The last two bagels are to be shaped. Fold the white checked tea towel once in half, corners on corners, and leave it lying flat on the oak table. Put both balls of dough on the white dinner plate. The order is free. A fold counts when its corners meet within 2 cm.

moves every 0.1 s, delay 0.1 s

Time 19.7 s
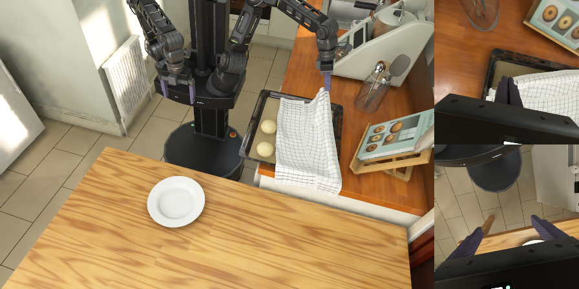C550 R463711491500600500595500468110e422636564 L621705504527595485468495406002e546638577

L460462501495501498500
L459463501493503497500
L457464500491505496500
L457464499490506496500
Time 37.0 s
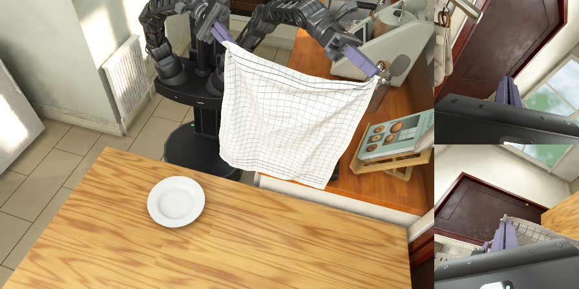C550 R513609425545509411445582481002e438647543 L597608395542509410419458459002e550641529

hold
hold
hold
hold
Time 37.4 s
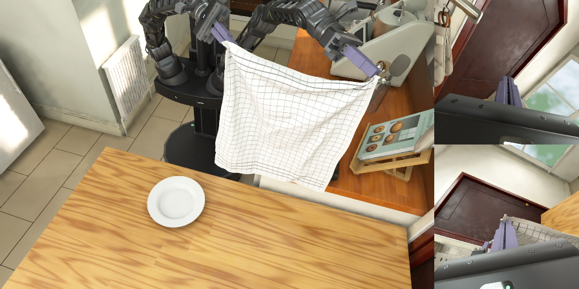C550 R513609425545509411445582481002e438647543 L597608395542509410419458459002e550641529

hold
hold
hold
hold
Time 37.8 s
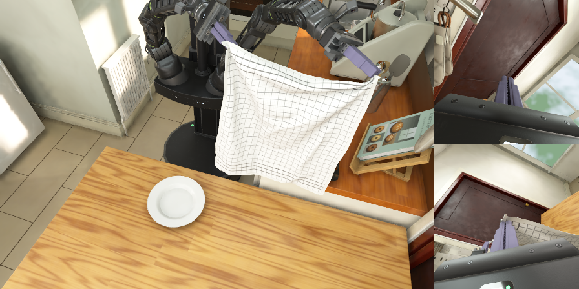C550 R513609425545509411445582481002e438647543 L597608395542509410419458459002e550641529

hold
hold
hold
hold
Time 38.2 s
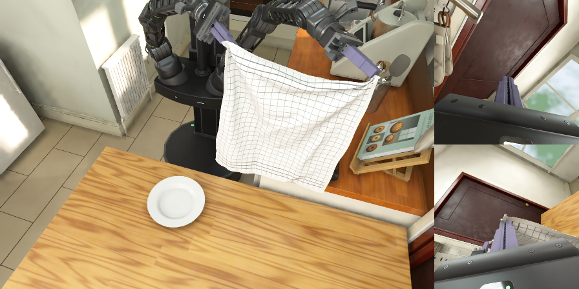C550 R513609425545509411445582481002e438647543 L597608395542509410419458459002e550641529

hold
hold
hold
hold
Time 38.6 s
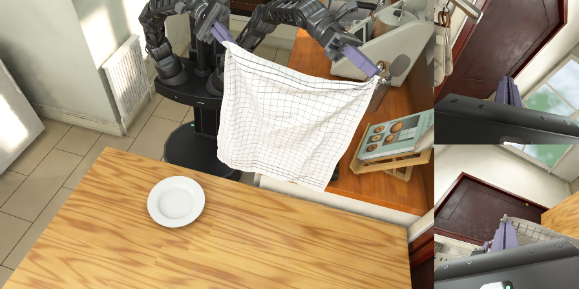C550 R513609425545509411445582481002e438647543 L597608395542509410419458459002e550641529

hold
hold
hold
hold
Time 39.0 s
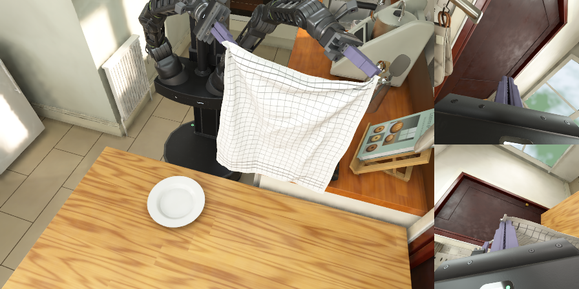C550 R513609425545509411445582481002e438647543 L597608395542509410419458459002e550641529

hold
hold
hold
hold
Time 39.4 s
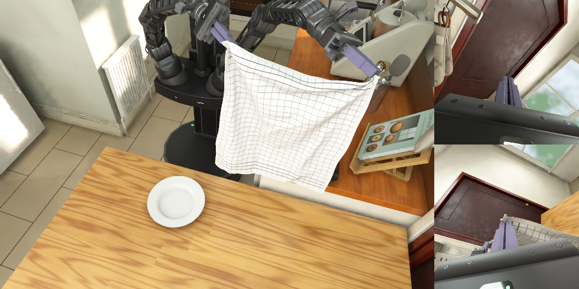C550 R513609425545509411445582481002e438647543 L597608395542509410419458459002e550641529

hold
hold
hold
hold
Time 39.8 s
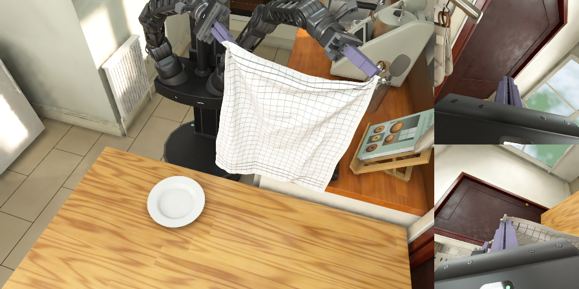C550 R513609425545509411445582481002e438647543 L597608395542509410419458459002e550641529

hold
hold
hold
hold
